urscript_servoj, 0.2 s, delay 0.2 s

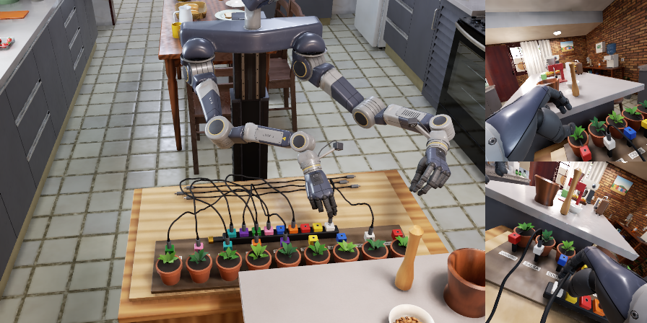R joints -17 70 -58 45 18 -57 69, 667 177 123, 20 29 -94, 98 -4 19, 0, tips 16 37 125, 23 49 124, 7 54 126, -10 42 60, -21 40 55. L joints 38 75 -16 27 81 -66 -38, 732 400 247, 37 -57 -73, -88 3 -47, 26, tips 15 -26 124, 24 -67 125, 6 -67 125, -10 -40 66, -21 -39 59. Torso joints 625. Base. Camera 1816 -194 1125, -82 7 -56, 9 100 -2
servoj([-0.2989, 1.2141, -1.0148, 0.7817, 0.3141, -0.9995, 1.2096]) # right
rq_move(255) # right
set_thumb([0.016, 0.037, 0.125]) # right
set_index([0.023, 0.049, 0.124]) # right
set_middle([0.007, 0.054, 0.126]) # right
set_ring([-0.010, 0.042, 0.060]) # right
set_little([-0.021, 0.040, 0.055]) # right
servoj([0.6595, 1.3057, -0.2879, 0.4649, 1.4200, -1.1445, -0.6673]) # left
rq_move(187) # left
set_thumb([0.015, -0.026, 0.124]) # left
set_index([0.024, -0.067, 0.125]) # left
set_middle([0.006, -0.067, 0.125]) # left
set_ring([-0.010, -0.040, 0.066]) # left
set_little([-0.021, -0.039, 0.059]) # left
set_torso([0.625])
set_base([0.000, 0.000, 0.0000])

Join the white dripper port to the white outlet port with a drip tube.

servoj([-0.3019, 1.2049, -1.0164, 0.7720, 0.3072, -0.9866, 1.2147]) # right
rq_move(254) # right
set_thumb([0.015, 0.043, 0.123]) # right
set_index([0.023, 0.048, 0.124]) # right
set_middle([0.006, 0.049, 0.124]) # right
servoj([0.6579, 1.3086, -0.2872, 0.4571, 1.4209, -1.1436, -0.6713]) # left
set_base([0.000, 0.000, 0.0002])
